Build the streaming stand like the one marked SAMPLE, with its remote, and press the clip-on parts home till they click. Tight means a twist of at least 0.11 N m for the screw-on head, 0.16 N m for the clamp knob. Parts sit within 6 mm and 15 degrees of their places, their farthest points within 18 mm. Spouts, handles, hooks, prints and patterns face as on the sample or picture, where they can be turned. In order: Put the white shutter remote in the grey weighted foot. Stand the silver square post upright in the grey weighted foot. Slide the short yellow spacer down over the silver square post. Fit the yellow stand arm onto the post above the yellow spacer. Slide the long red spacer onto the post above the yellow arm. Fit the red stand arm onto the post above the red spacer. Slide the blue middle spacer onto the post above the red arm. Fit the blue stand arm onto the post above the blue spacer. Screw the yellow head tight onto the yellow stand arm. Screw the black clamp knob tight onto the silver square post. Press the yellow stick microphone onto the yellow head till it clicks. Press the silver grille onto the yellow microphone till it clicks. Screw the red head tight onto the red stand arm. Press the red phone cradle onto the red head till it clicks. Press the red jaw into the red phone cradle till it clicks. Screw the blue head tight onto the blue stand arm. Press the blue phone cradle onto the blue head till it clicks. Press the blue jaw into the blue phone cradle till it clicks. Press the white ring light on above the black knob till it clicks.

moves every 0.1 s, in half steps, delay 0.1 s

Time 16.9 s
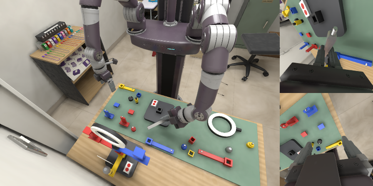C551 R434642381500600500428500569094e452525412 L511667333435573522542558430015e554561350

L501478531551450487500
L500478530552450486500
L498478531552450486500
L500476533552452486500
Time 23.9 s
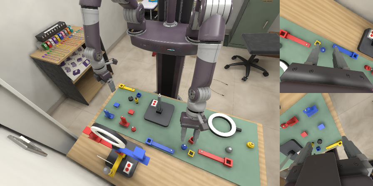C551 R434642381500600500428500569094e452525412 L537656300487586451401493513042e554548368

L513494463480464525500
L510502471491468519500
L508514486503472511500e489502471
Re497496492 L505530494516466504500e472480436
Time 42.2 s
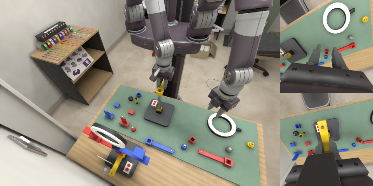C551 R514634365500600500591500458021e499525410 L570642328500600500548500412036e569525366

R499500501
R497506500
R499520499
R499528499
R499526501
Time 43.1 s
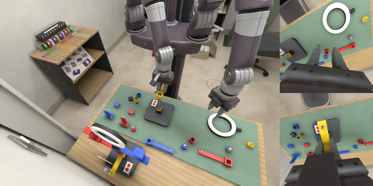C551 R514641364500600500591500458021e500529406 L570642328500600500548500412036e569525366

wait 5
R497498503
hold
hold
hold
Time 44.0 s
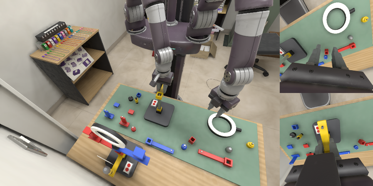C551 R514642365500600500591500458021e500530406 L570642328500600500548500412036e569525366

R500516503
R500538503
R499558504
R499566501
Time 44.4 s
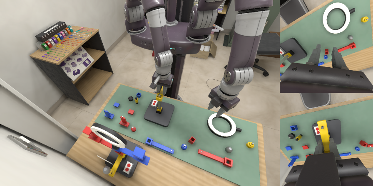C551 R514647365500600500591500458021e501533405 L570642328500600500548500412036e569525366

R499572501
R500572503
R499568504
R499558504
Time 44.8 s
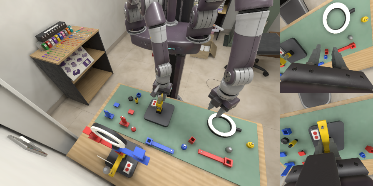C551 R514662365500600500591500458021e503544399 L570642328500600500548500412036e569525366

R499542501
R499524501
R500510503
hold
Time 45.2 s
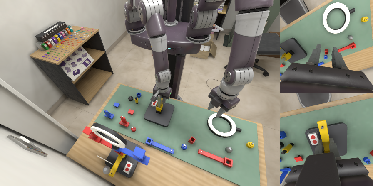C551 R514670365500600500591500458021e503552397 L570642328500600500548500412036e569524366

hold
hold
R499498501500500500500
hold
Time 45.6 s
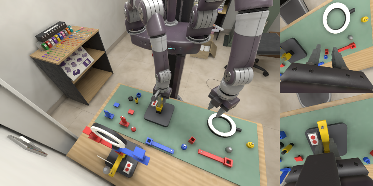C551 R514670365500600499591500458021e504552397 L570642328500600500548500412036e569525365

hold
hold
R500498503500500500511 L493506499498512496505
R500496506 L486518492497524494500
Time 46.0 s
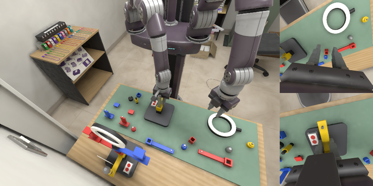C551 R514670365500600499591500458021e504552397 L570642328500600500548500412036e569525366

R505484518 L477532484495538490500
R508468529501502499500 L470542480493550488500
R500450535501506499500 L465550476491560483500
R481436535500514500500 L462554476491566480500
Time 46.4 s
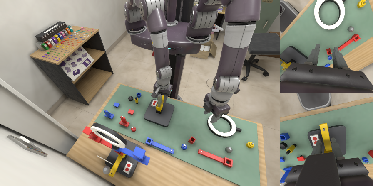C551 R515666368500600500590500457032e504548399 L565650324507600495518494402041e564530362

R443432526500530500500 L460554473492566479500
R404436517500546500500 L458554472492566479500
R380448511503556500500 L458556469494566478500
R369462511503562500500 L458556469495564476500
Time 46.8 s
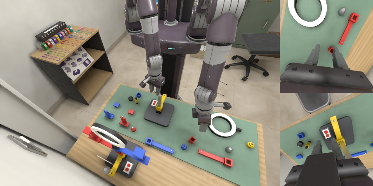C551 R501653373501600499577499436032e497535404 L557662319516598485470491405041e555541358

R365472513501564501500 L462552470496560475500
R365476513500564503500 L467546474496554477500
R365478513501564501500 L474536481497542483500
R365478513501564501500 L481524488498530487500
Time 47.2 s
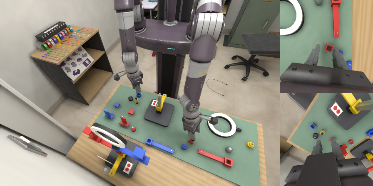C551 R474647374501600499542499409032e479529407 L549674313524594476434498425041e546555357

R367478513500562503500 L489510495498516493500
R376480510502558504500 L496502499
R401484509503544503500
R432488508501530501500
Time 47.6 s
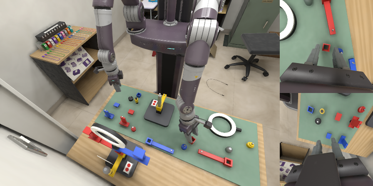C551 R448643376501600500501500400032e463527411 L547676312525593473426500432041e543559357

R463492504500516503500
hold
hold
hold
